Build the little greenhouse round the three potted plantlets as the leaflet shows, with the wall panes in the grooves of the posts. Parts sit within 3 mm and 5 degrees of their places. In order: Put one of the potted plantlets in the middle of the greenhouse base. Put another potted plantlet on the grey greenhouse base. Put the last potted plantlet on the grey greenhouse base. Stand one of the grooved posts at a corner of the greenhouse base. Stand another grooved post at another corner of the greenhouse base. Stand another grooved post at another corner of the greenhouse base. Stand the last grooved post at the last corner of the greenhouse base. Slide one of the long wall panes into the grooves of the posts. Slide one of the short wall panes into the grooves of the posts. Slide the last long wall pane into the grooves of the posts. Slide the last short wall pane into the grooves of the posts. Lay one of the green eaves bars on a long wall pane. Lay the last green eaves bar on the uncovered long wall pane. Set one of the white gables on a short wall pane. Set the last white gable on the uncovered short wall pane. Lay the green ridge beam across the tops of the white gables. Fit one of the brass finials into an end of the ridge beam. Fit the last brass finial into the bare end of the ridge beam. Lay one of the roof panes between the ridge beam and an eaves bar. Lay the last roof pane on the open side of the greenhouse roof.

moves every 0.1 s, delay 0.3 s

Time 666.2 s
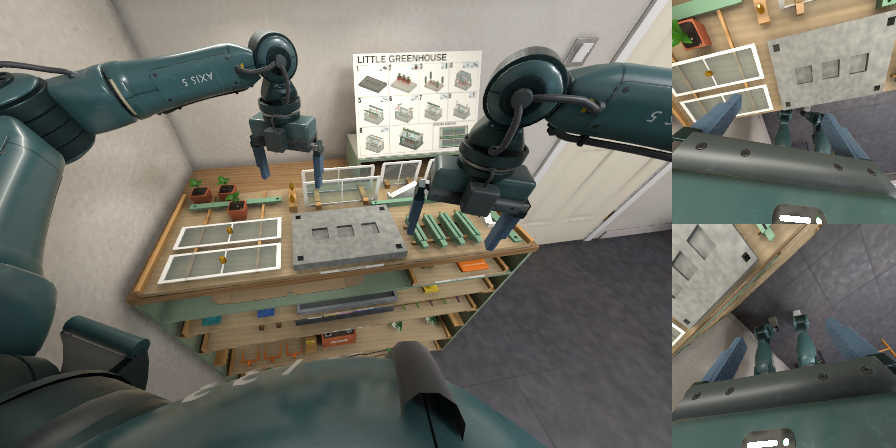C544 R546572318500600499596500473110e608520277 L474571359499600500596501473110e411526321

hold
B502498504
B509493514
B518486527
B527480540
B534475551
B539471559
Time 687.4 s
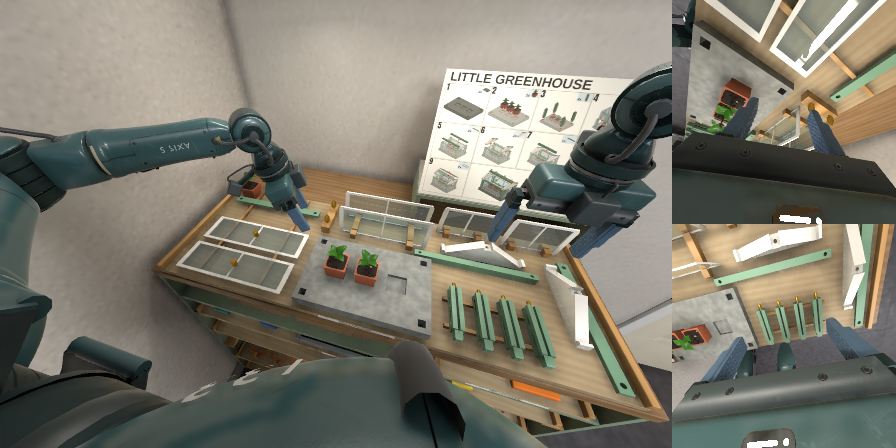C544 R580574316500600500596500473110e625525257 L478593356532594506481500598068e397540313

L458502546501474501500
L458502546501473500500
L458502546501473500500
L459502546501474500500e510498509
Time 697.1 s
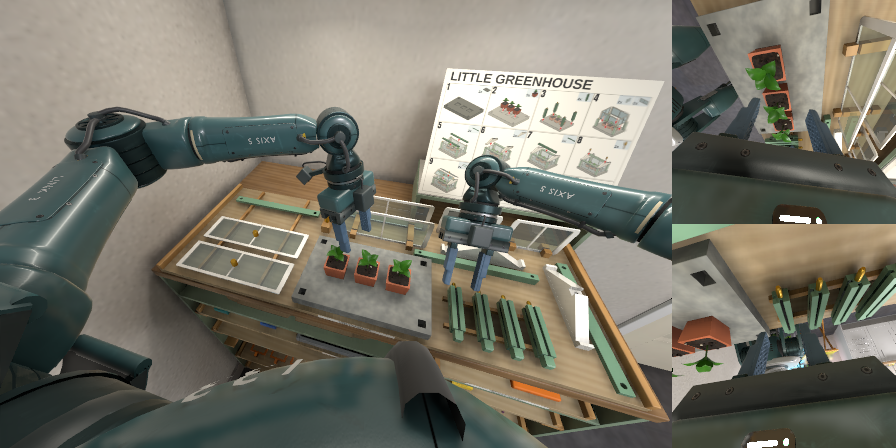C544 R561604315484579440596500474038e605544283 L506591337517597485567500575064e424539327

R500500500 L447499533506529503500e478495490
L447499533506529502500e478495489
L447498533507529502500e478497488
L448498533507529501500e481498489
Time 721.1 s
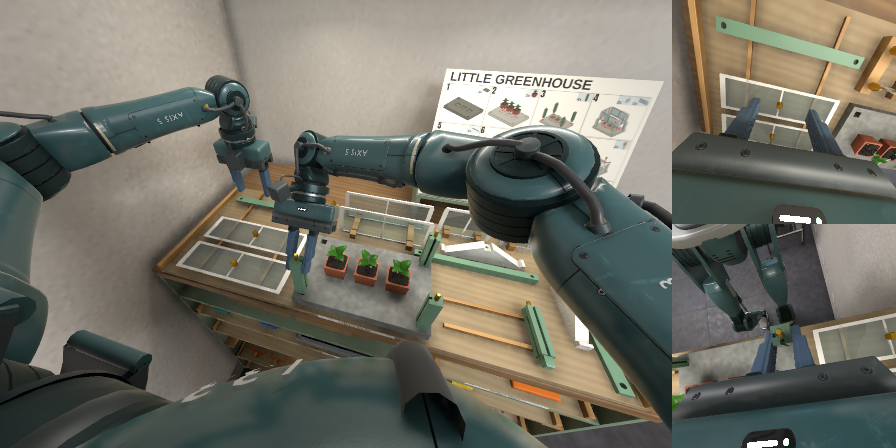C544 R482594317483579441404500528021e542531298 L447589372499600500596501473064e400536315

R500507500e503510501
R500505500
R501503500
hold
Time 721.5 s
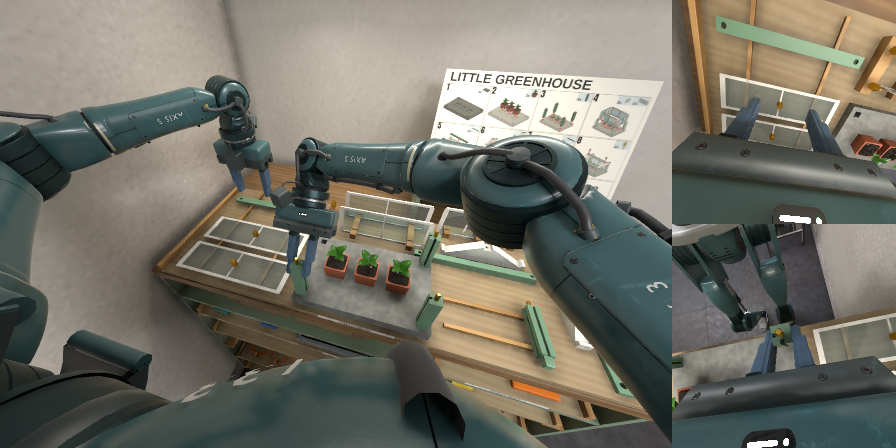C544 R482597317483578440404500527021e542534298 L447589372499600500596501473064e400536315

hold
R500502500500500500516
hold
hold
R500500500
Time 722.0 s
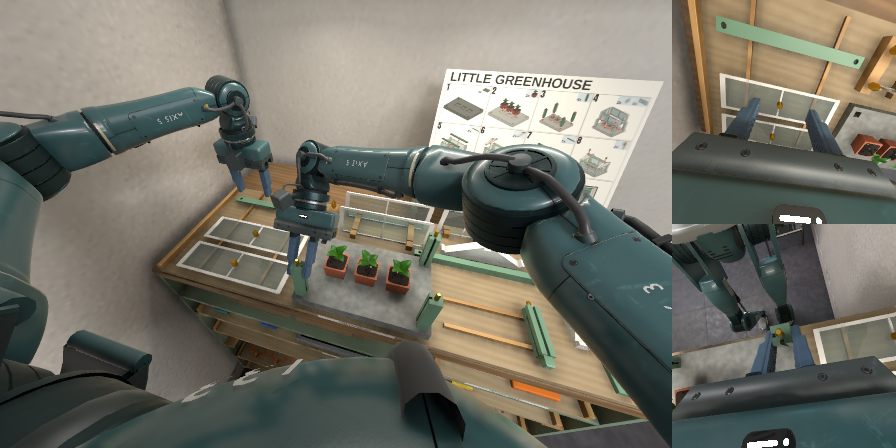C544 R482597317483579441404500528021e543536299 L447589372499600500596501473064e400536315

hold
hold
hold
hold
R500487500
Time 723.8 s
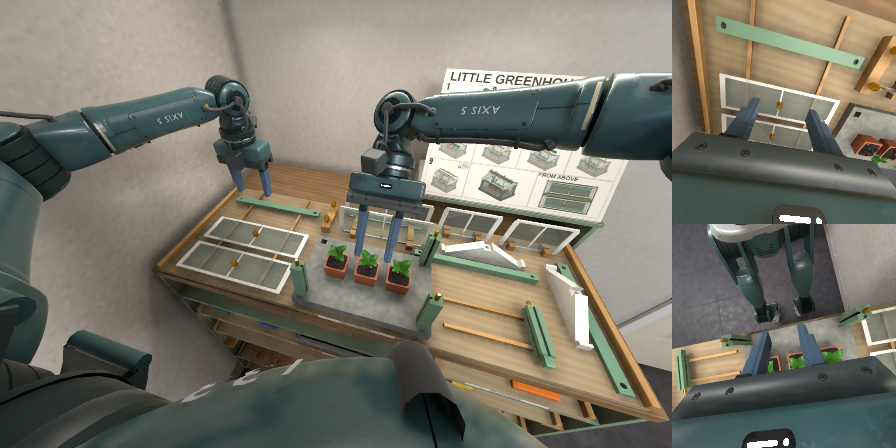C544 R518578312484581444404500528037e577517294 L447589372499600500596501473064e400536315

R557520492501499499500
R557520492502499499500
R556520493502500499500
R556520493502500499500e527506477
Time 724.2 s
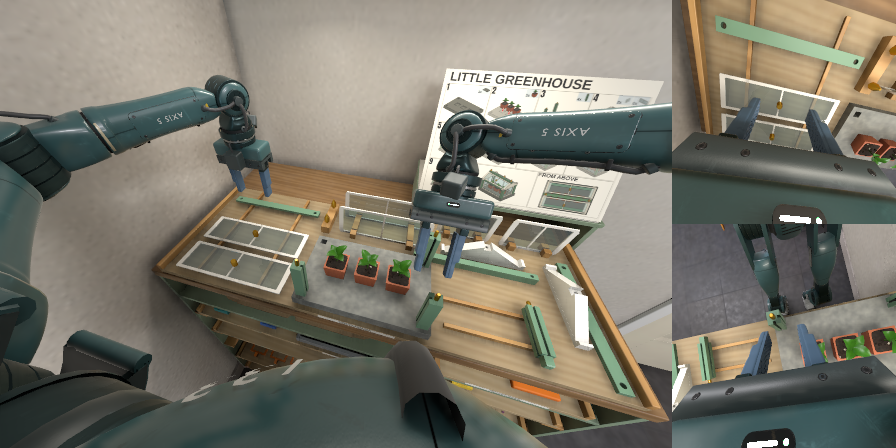C544 R543585309484583446404500528037e596517285 L447589372499600500596501473064e400536315

R556520493e524506477
R557520493502500499500e522508478
R556520493502500499500
R553519493
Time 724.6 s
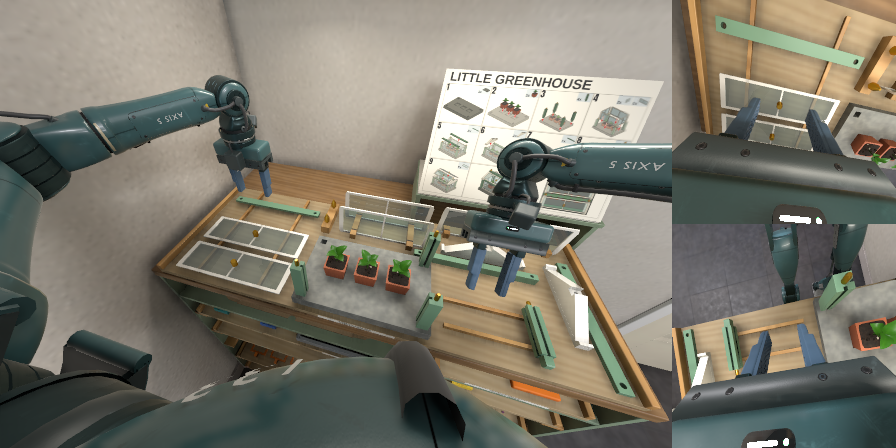C544 R568594306485584449404499527037e610520275 L447589372499600500596501473064e400536315

R543515494501500499500
R530510496
R516505498
hold
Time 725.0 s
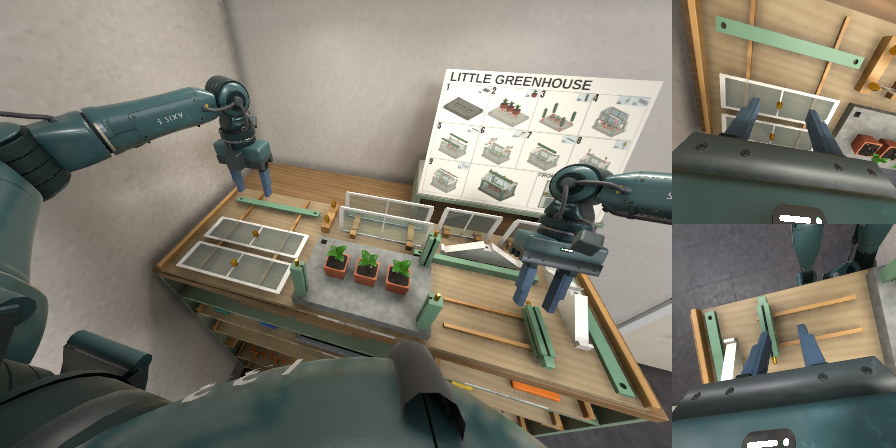C544 R591602303485586450404499528037e619525266 L447589372499600500596501473064e400536315

hold
hold
hold
hold
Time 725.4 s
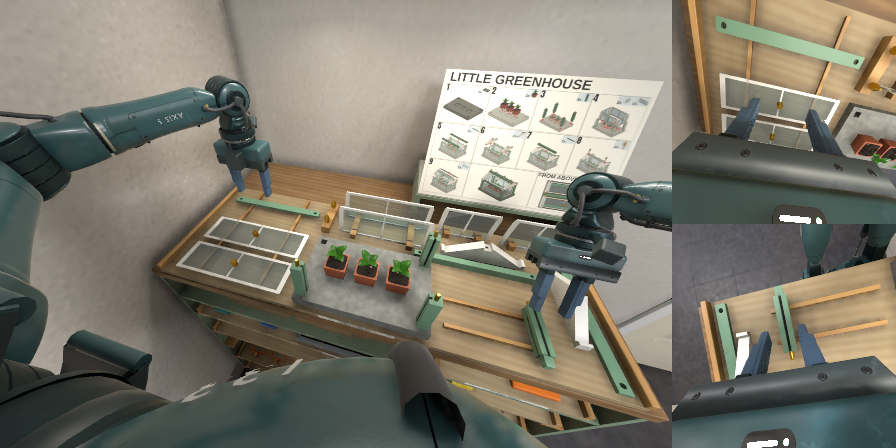C544 R597604302486586451404500528037e622526263 L447589372499600500596501473064e400536315

R499500500
hold
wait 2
R500507500
R499515500
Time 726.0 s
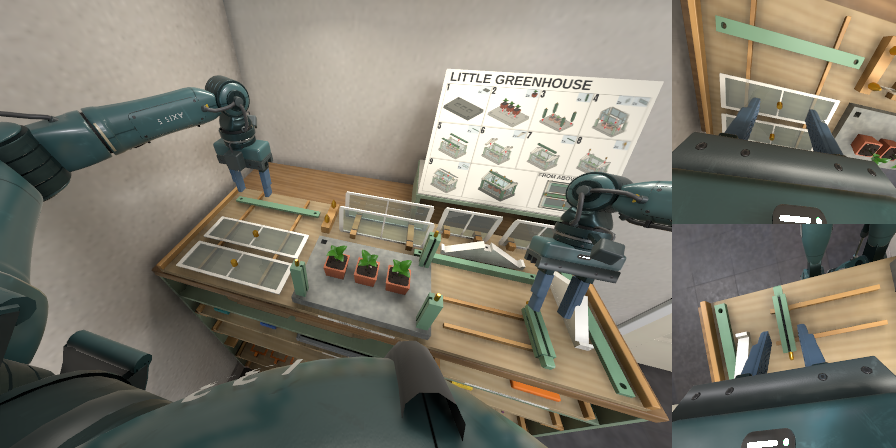C544 R597604302486586451404500527037e622526263 L447589372499600500596501473064e400536315

R500520500
R500521500e501515501
R500518500e502518500
R500513500e501513501
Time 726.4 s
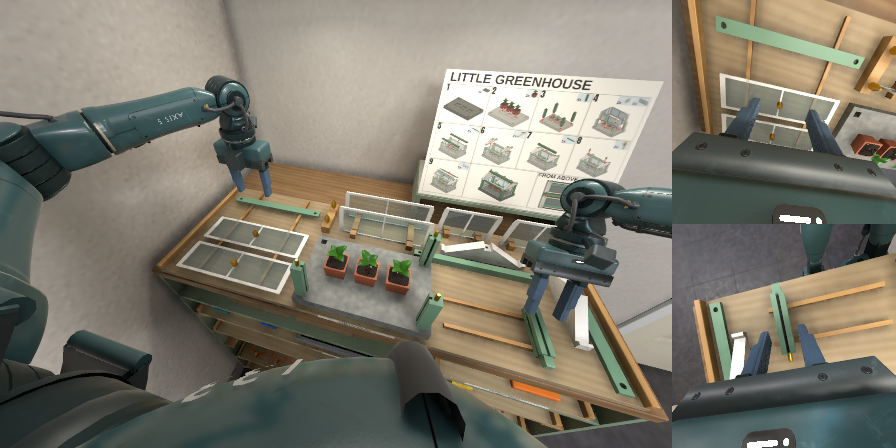C544 R597608302486586451404500527037e621528264 L447589372499600500596501473064e400536315

R500507500e500505501
Re500501500
hold
hold
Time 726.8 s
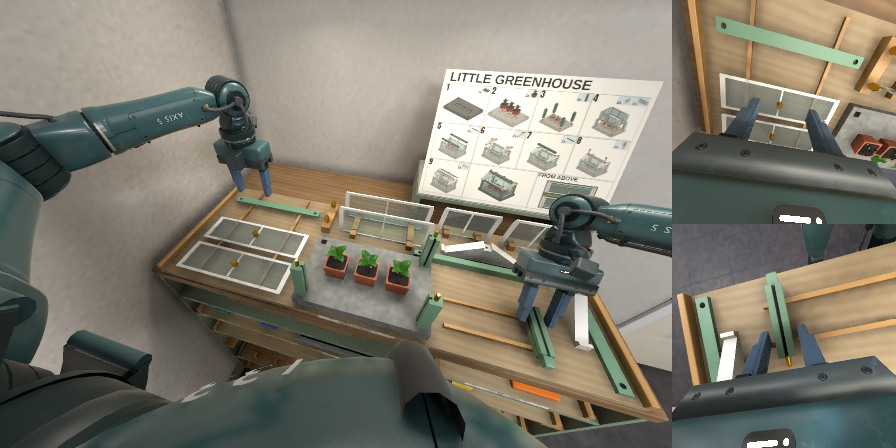C544 R597615302486586451404500528037e622534264 L447589372499600500596501473064e400537315

R500500500501500500463
hold
hold
hold
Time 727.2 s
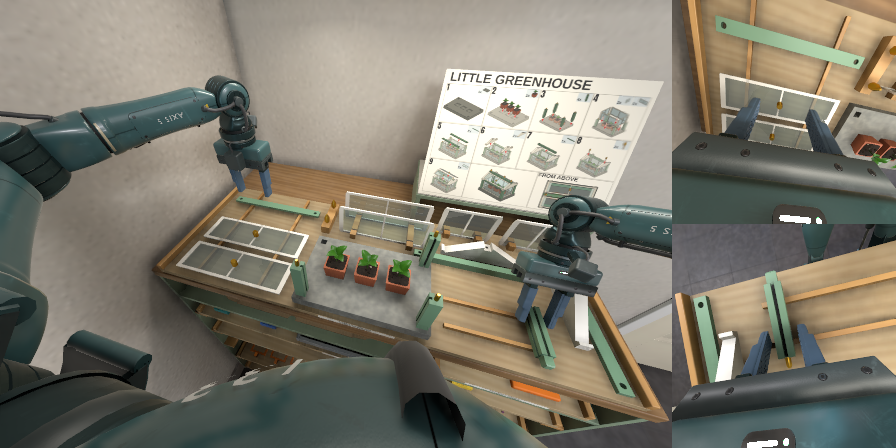C544 R597615302486586451404500527037e622534264 L447589372499600500596501473064e400536315

hold
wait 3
R500488500
R498476501500499500500
R491471505504495499500
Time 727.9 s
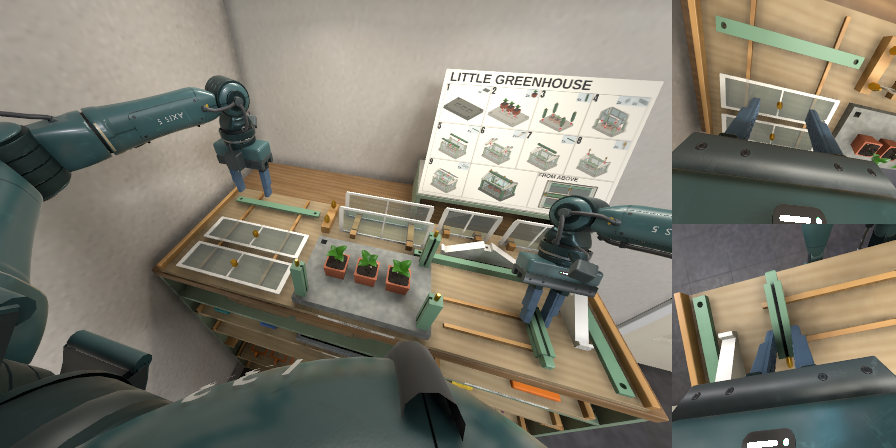C544 R597616302486586452404500527021e622534264 L447589372499600500596501473064e400536315

R482471510508491498500
R472470517513486497500
R463468522517483498500
R459467524519481499500
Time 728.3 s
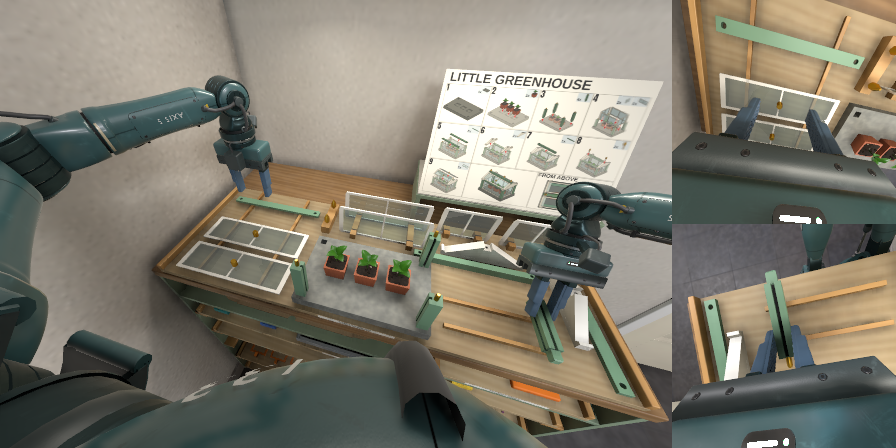C544 R595608303488588453403500524021e622530263 L447589372499600500596501473064e400536315

R458467525520481500500
R457467526520480502500e488480508
R455468526520480504500e488481507
R452471526520479505500
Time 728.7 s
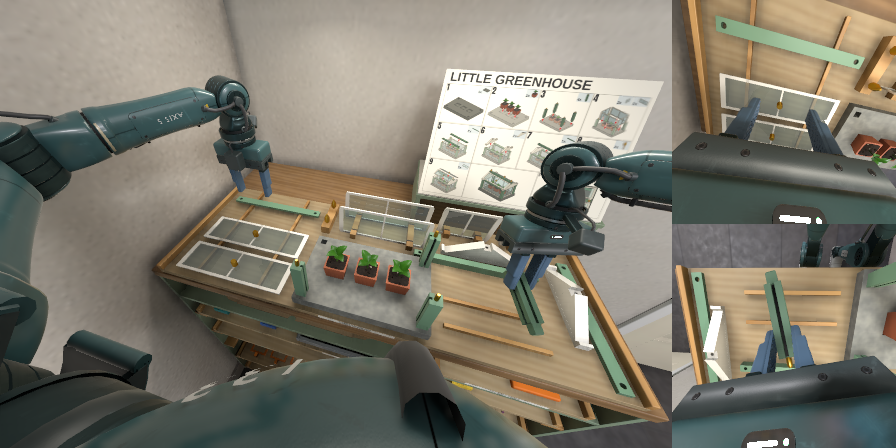C544 R581594312500597474400500500021e619522265 L447589372499600500596501473064e400536315

R450476527521478507500
R447483528521477510500
R444490529521477512500
R442497529520477514500e491513516
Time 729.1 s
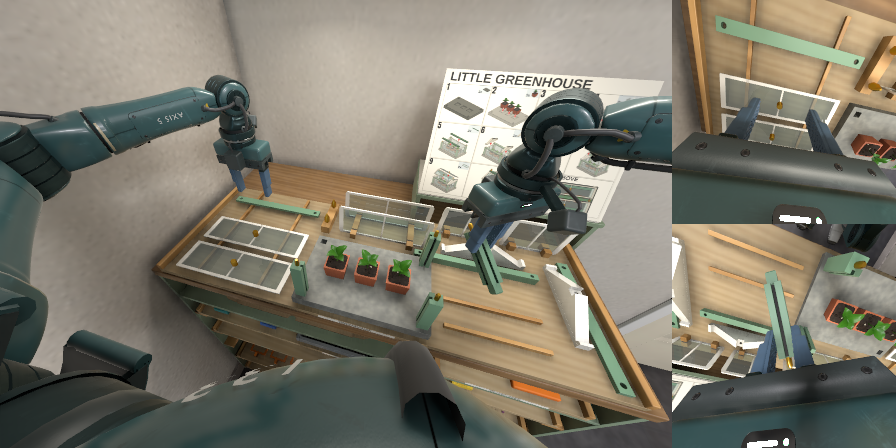C544 R561580323499600504405500470021e614514268 L447589372499600500596501473064e400536315

R441504528519476515500e490519518
R442511526518477517500e492529518
R444517525516477518500e489538520
R445520523514478519500
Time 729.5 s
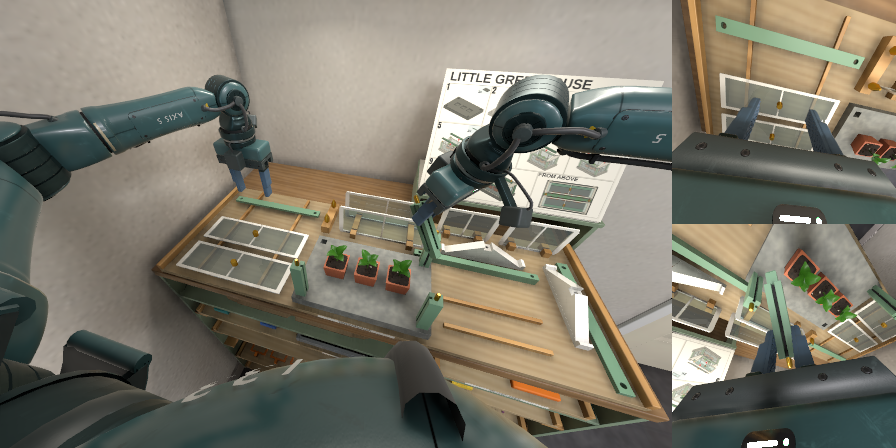C544 R537575335476592530421499439021e609517275 L447589372499600500596501473064e400536315

R446521522512478520500
R449520520510479519500
R455519518508482518500
R469519512505488513500
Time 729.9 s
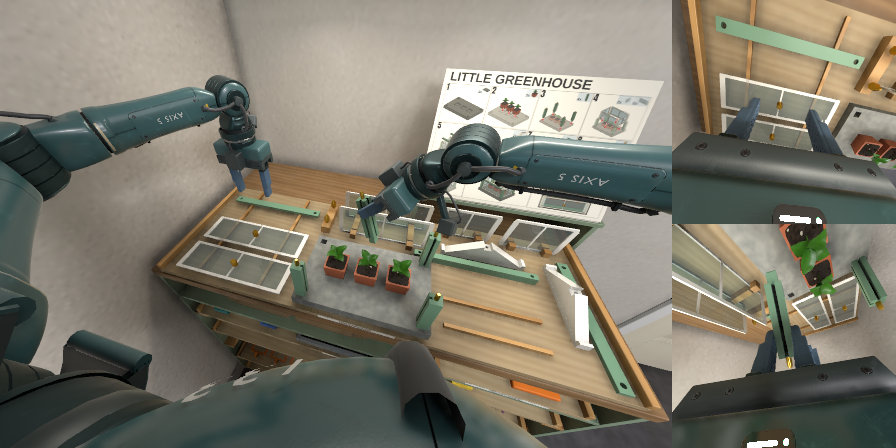C544 R512581346443574536446500416021e604531283 L447589372499600500596501473064e400536315

R484518507503493508500
R494511503
hold
hold
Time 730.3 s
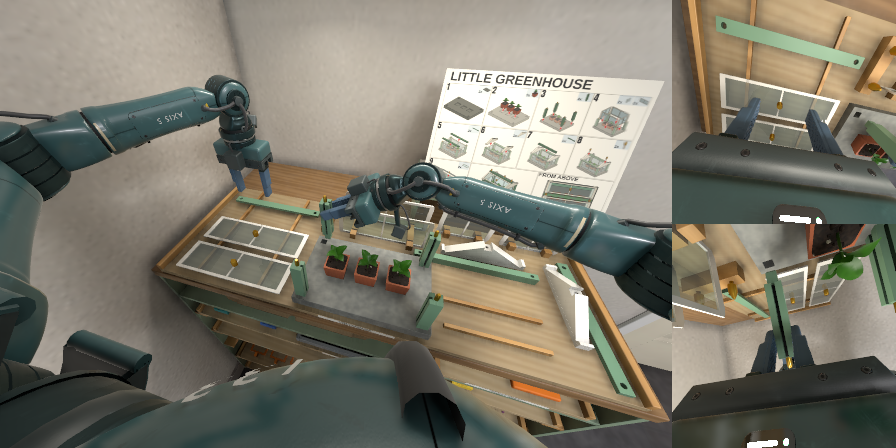C544 R493589352419553525470500404021e593555289 L447589372499600500596501473064e400536315

hold
hold
hold
hold
R501501500
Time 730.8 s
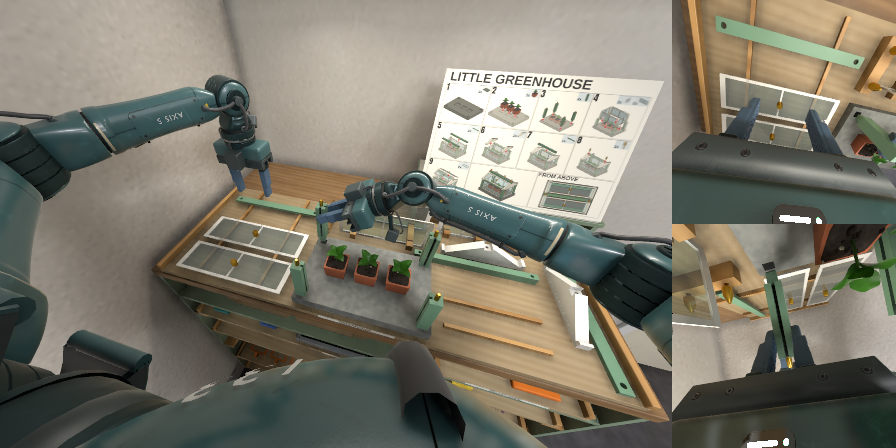C544 R491592353417551524473500404021e591559289 L447589372499600500596501473064e400536315

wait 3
R500502501
R500505501
R500505500500500501500
R500505500
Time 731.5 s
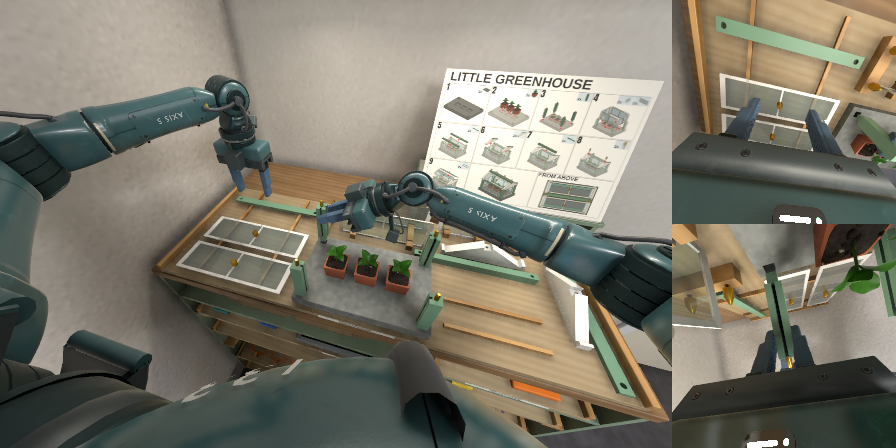C544 R491592353417551524473500404021e591560289 L447589372499600500596501473064e400536315

R501505501
R500506500
R500507500
R500507500
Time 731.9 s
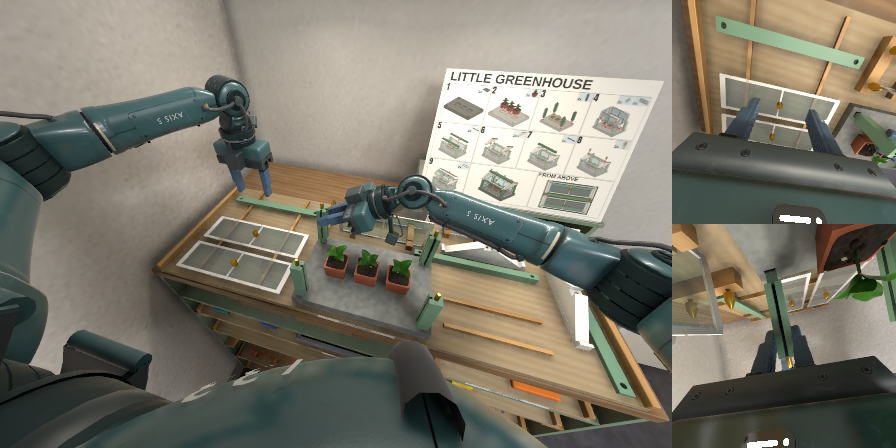C544 R492594353417550524473500404021e590561288 L447589372499600500596501473064e400536315

R500506500
R500505500
R500504500
hold
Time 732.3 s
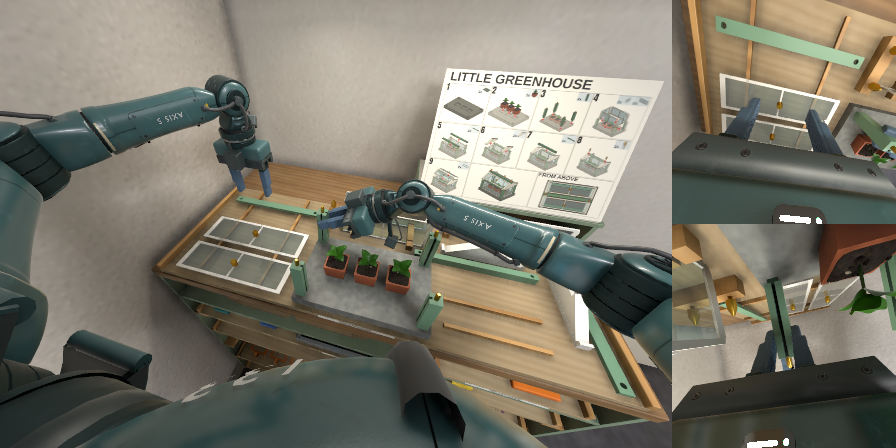C544 R492597354417550524473500404021e590563288 L447589372499600500596501473064e400536315

hold
R500501500500500500516
hold
hold
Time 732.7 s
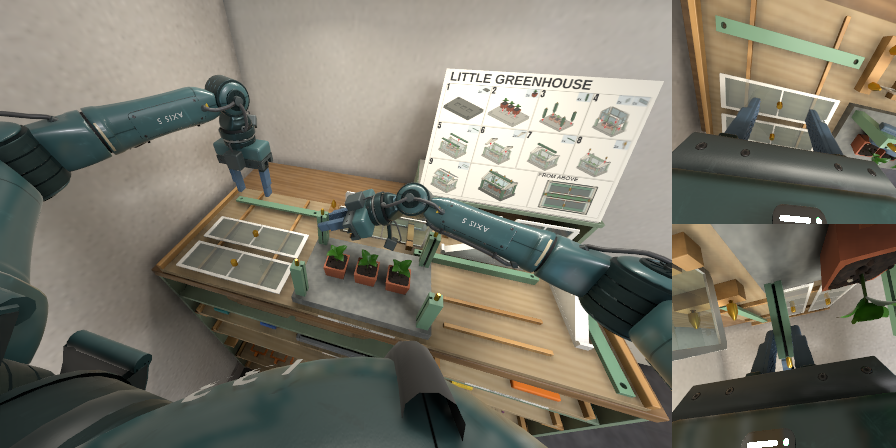C544 R492598354417550524473500404021e590564288 L447589372499600500596501473064e400536315

hold
hold
hold
hold
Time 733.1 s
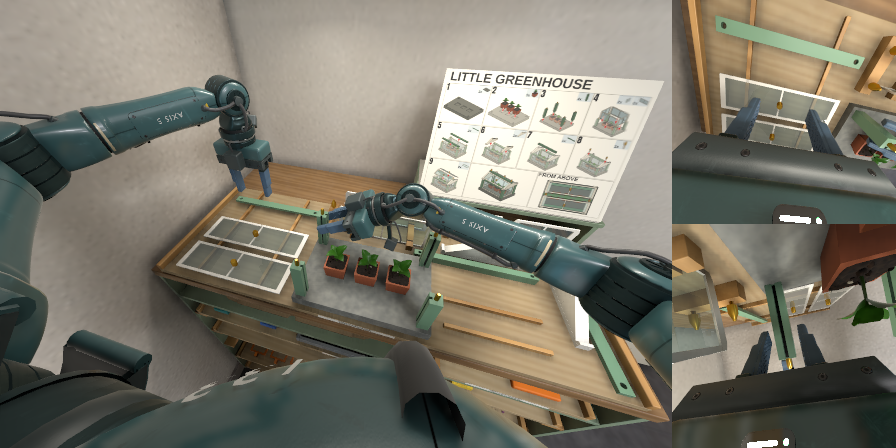C544 R492599354417550524473500404037e590564288 L447589372499600500596501473064e400536315

hold
R499499500
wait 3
R500487500
R501474500500500499500
R503467500499500498500
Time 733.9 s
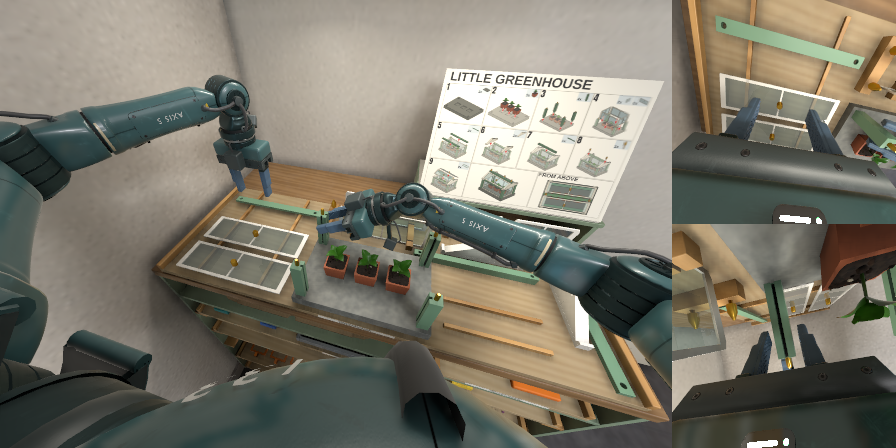C544 R491598354417550524473500404037e590564288 L447589372499600500596501473064e400536315

R506469501498500495500
R515483503497500488500
R525499505495501480500
R534508506493501474500
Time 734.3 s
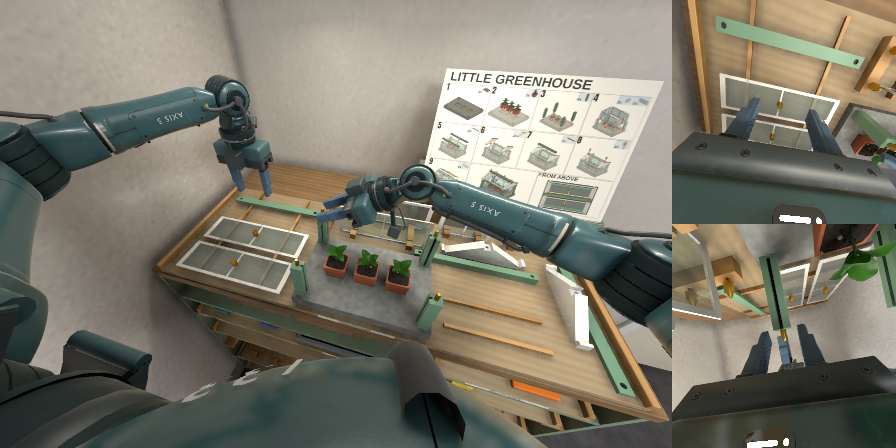C544 R492587354418552523473499404037e591558289 L447589372499600500596501473064e400536315

R539510507492501470500
R541510507492501468500
R542508507492500468500
R542507507492500469500
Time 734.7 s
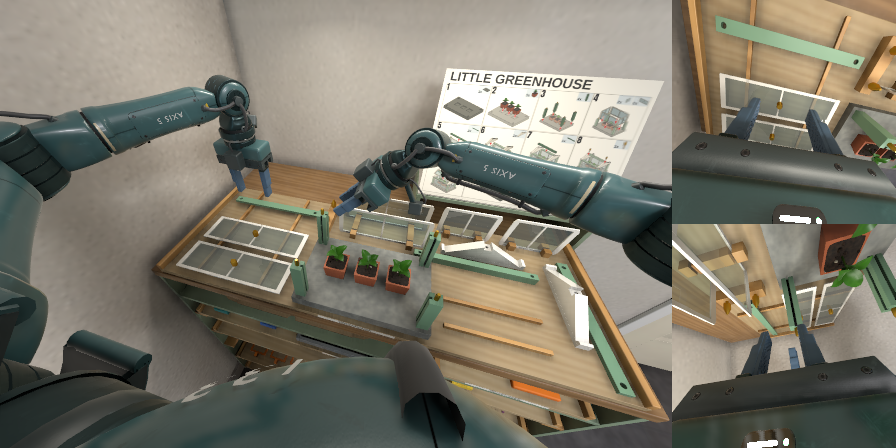C544 R504587356438577519472501404037e591543292 L447589372499600500596501473064e400536315

R540507507492500470500
R532505505494500475500
R522503503496500482500
R512501502498500491500
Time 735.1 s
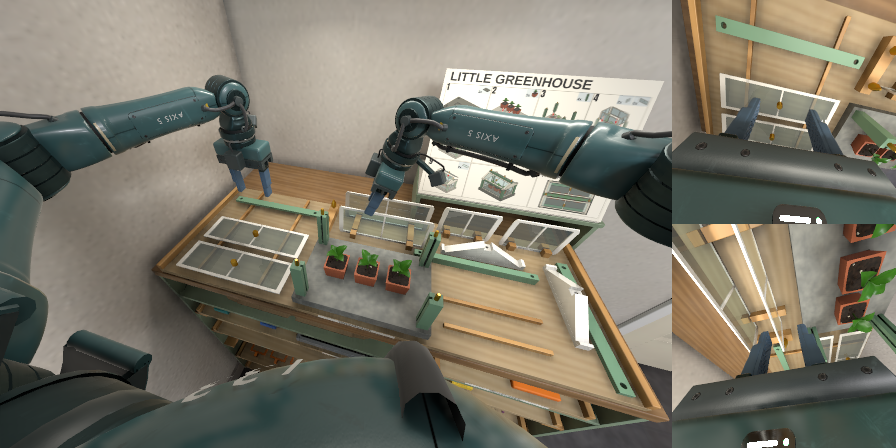C544 R522590359480598508472502404037e581531295 L447589372499600500596501473064e400536315

R504501501
hold
hold
hold
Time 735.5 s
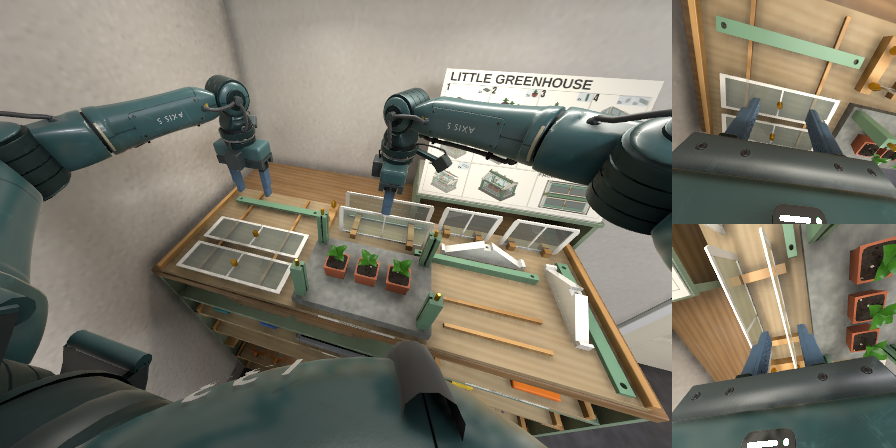C544 R531591361501600503472503404037e572528297 L447589372499600500596501473064e400536315

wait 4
R500508500500500500487
R500517500
R500522500
R500522500
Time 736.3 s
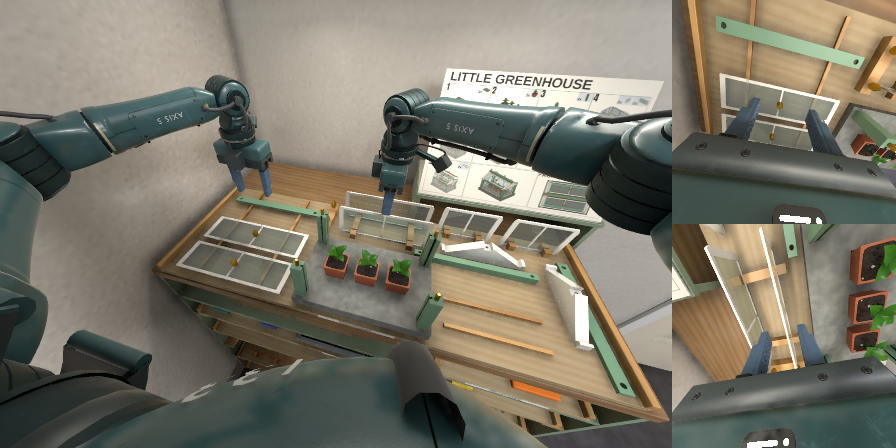C544 R530591360501600503473503404037e572528298 L447589372499600500596501473064e400536315

R500519500
R500514500
R500508499
hold
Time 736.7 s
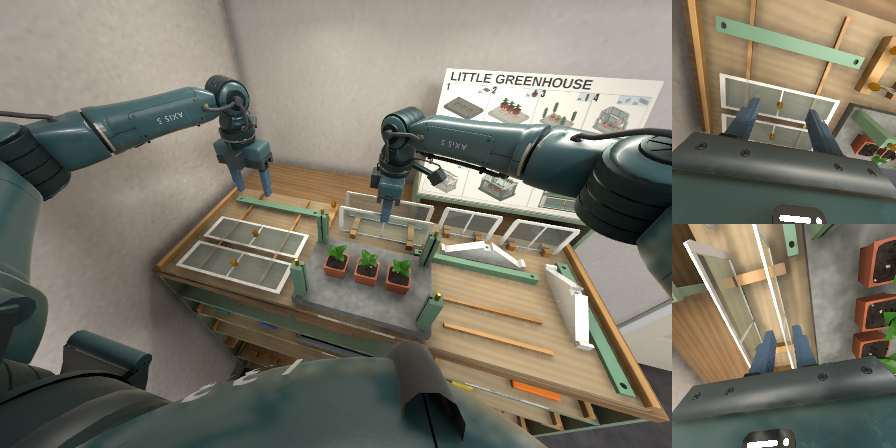C544 R530599360501600503473503404024e572532298 L447589372499600500596501473064e400536315

R500500500
hold
R500500500500500500476
hold
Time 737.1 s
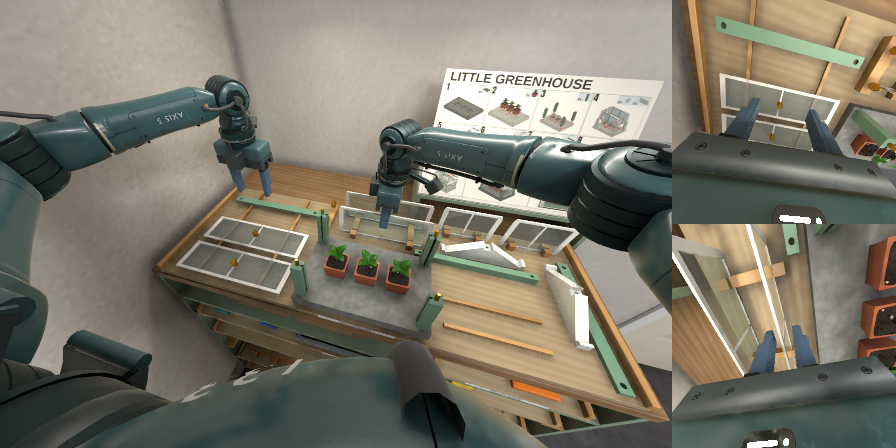C544 R530603360501600503473503404024e572534298 L447589372499600500596501473064e400536315

hold
hold
hold
hold
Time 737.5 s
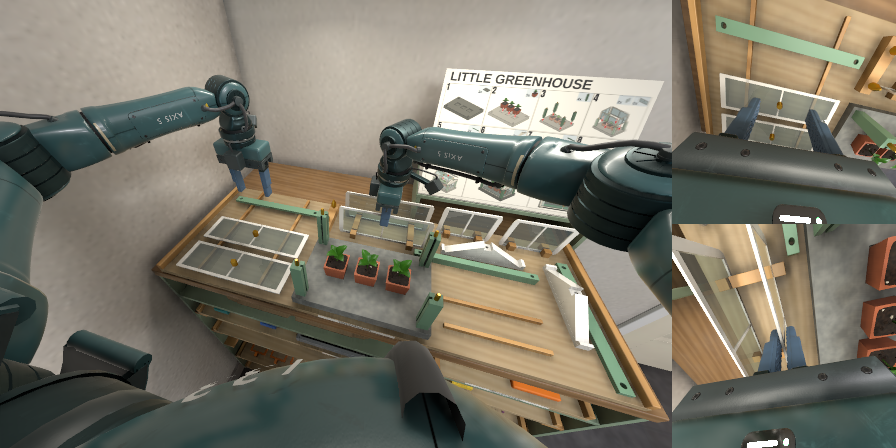C544 R530603360501600503473503404004e572534298 L447589372499600500596501473064e400536315

hold
hold
R501499500
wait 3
R500487500e499489500
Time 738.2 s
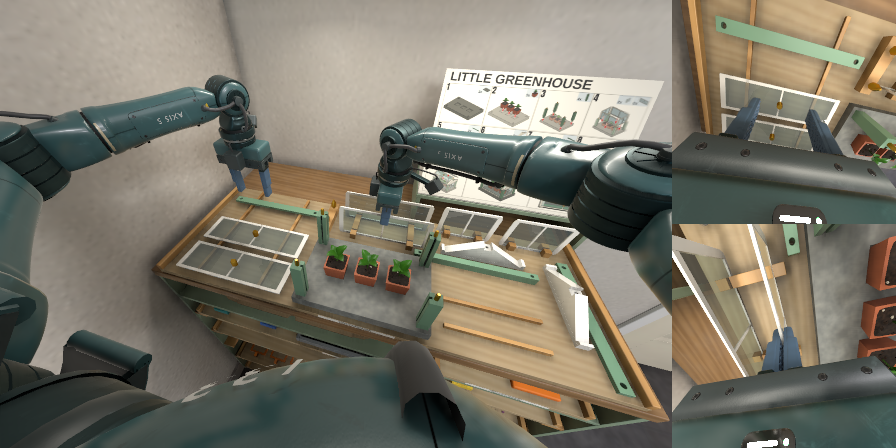C544 R531603360501600503473503404002e572534298 L447589372499600500596501473064e400536315

R499473500
R498458497
R496448492499500500500
R491445484498500500500
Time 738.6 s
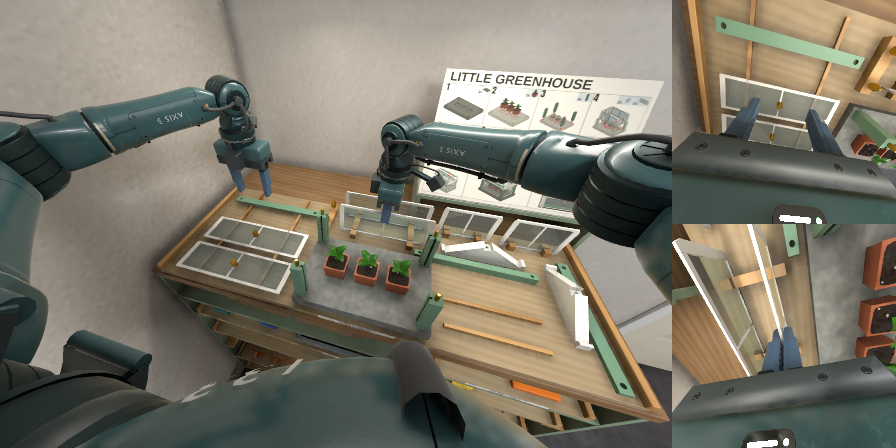C544 R531600360501600503473504404002e572533298 L447589372499600500596501473064e400537315

R487450476498500500500
R485459472498500500500
R486470473498500501500
R490491480
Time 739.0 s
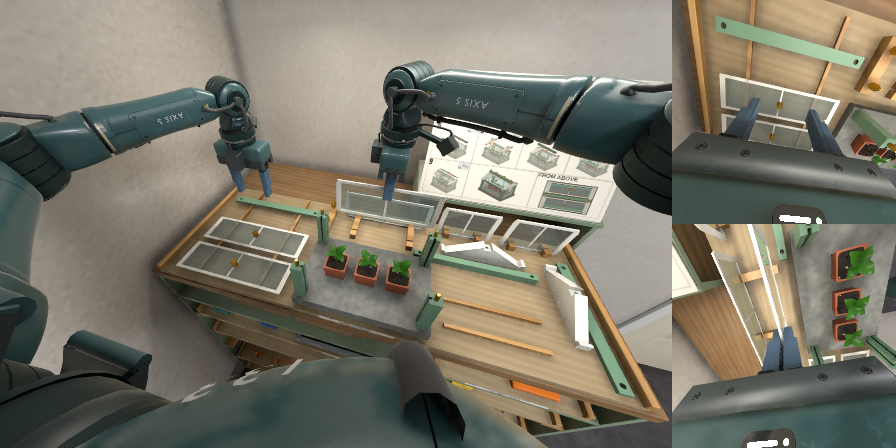C544 R528578355501600502473502404002e573522296 L447589372499600500596501473064e400536315

R494508489
R497511496499500500500
hold
hold
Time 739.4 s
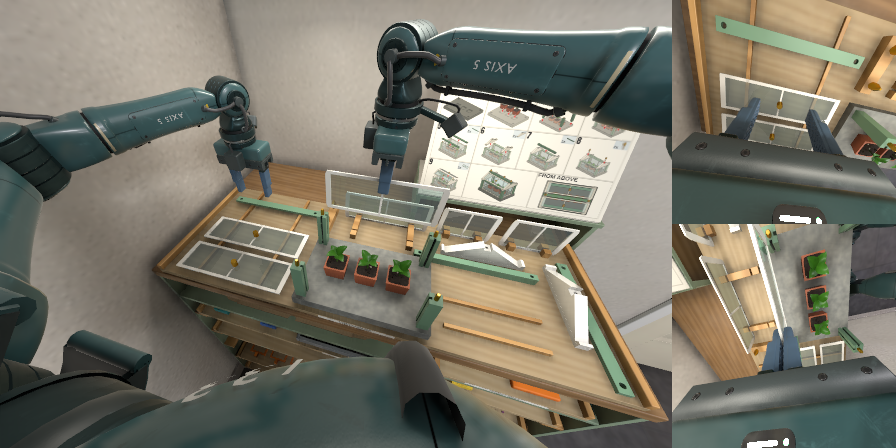C544 R523569346500600500473500404002e576514293 L447589372499600500596501473064e400536315

hold
R500504500
R500507500
R500506500
R500504500
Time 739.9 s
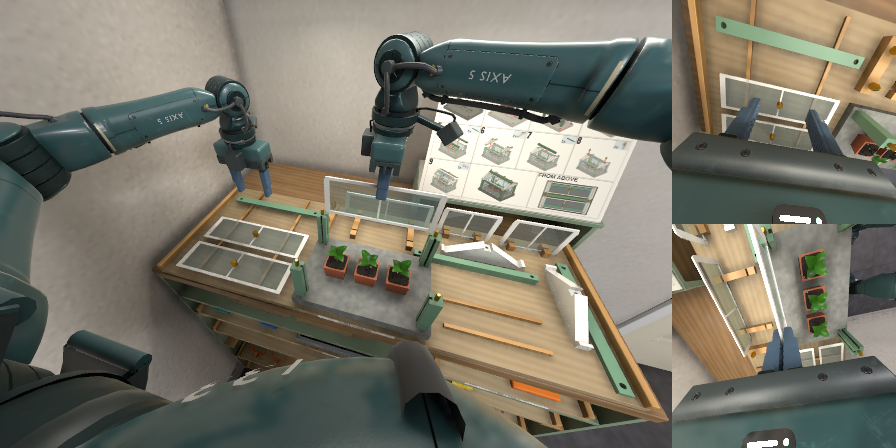C544 R522571345500600500473500404002e576515294 L447589372499600500596501473064e400536315

R500503500
R500503500
R500503500
R500504500
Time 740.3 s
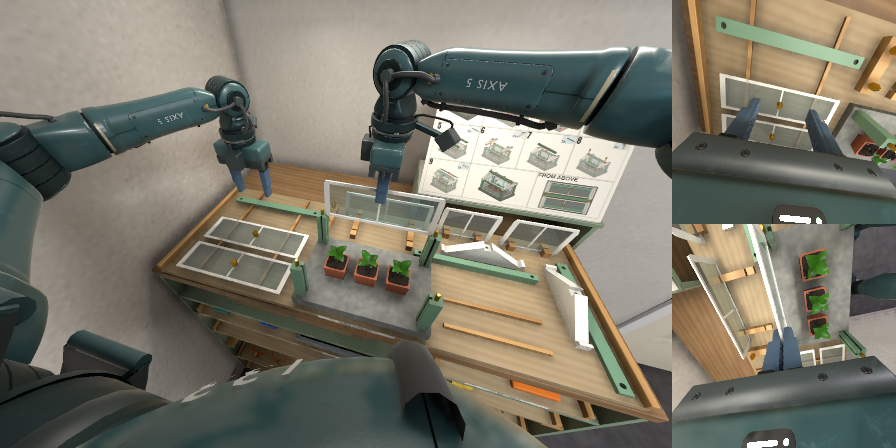C544 R522574345500600500473500404002e576516294 L447589372499600500596501473064e400536315

hold
hold
hold
R500506500
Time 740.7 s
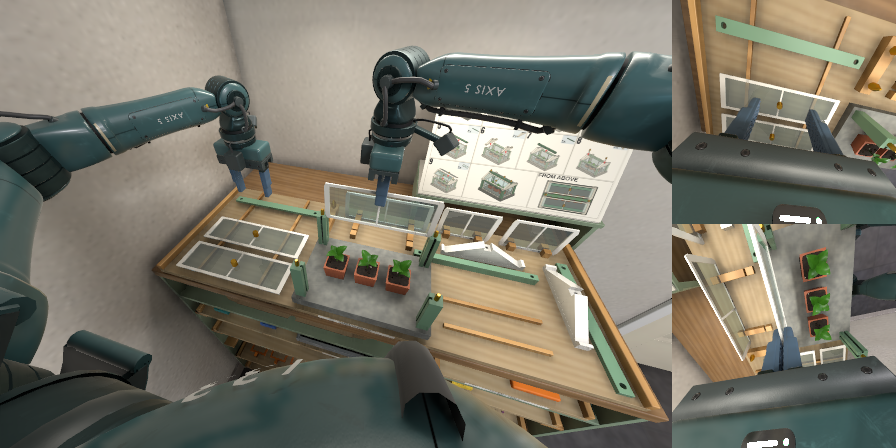C544 R522575345500600500473500404002e576517294 L447589372499600500596501473064e400536315

R500514500
R500523500
R500527500
R500528500
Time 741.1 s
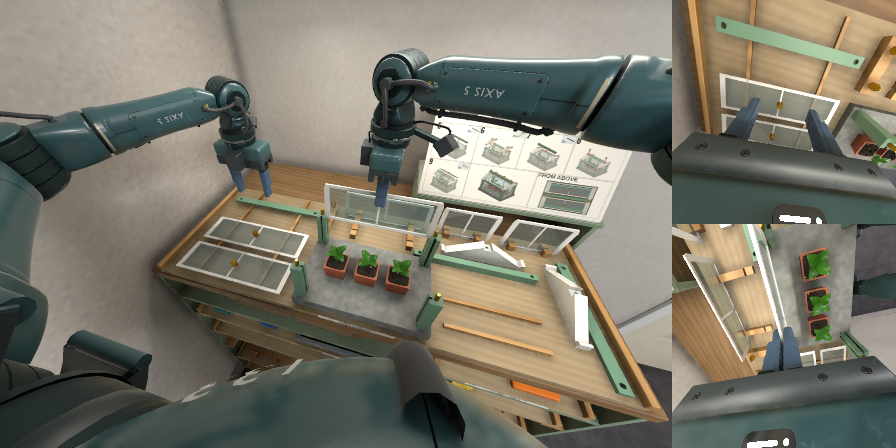C544 R522576345500600500473500404002e577517294 L447589372499600500596501473064e400536315

R500527500
R500524500
R500519500
R500513500
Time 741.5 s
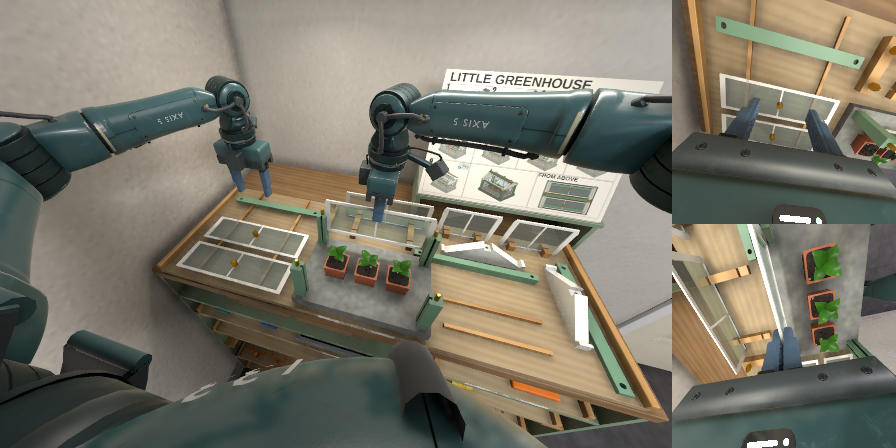C544 R522587345500600500473500404002e577523295 L447589372499600500596501473064e400536315

R500508500
R500505500
R500504499
hold
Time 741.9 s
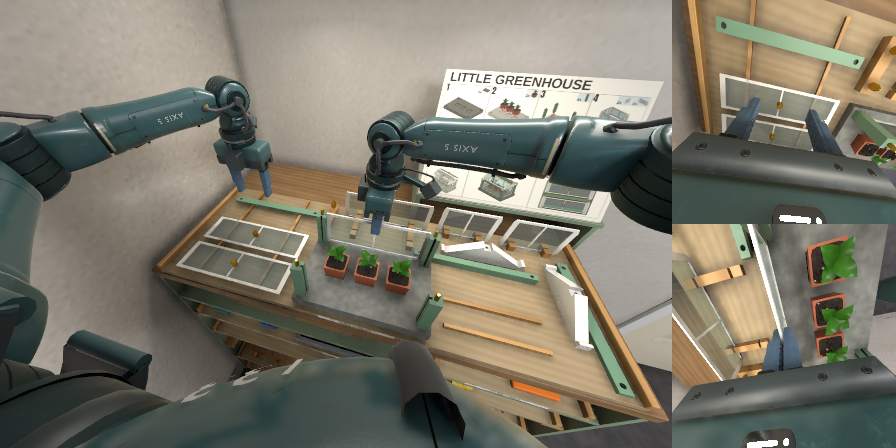C544 R522596345500600500473500404002e577527296 L447589372499600500596501473064e400536315

hold
R499501500499500500500
hold
hold
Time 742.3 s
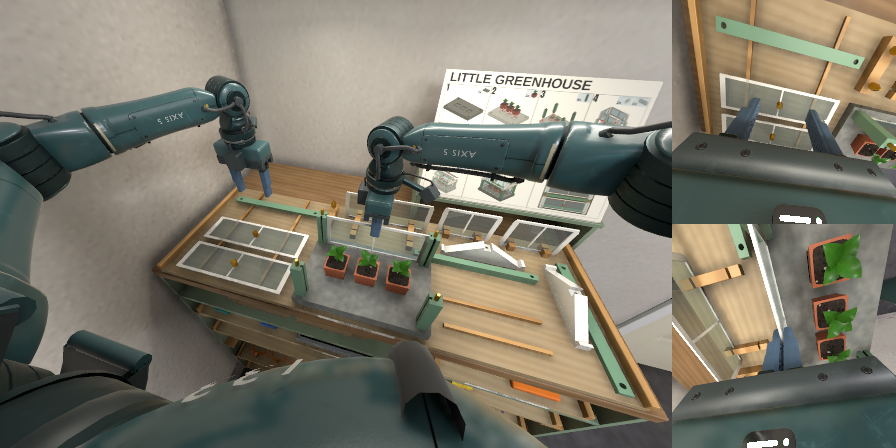C544 R522598345500600500473500404002e577528296 L447589372499600500596501473064e400536315

R500501500500500500516
hold
R500501500
hold
